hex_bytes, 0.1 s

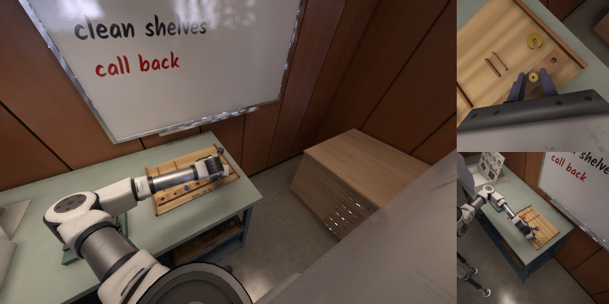R -53 592 493, 1 82 57, 100 0 -1, 31. Base. Camera 638, 0 68 74, 100 0 0

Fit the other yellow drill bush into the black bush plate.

7FF8008007FF80C7FFFFF800800800
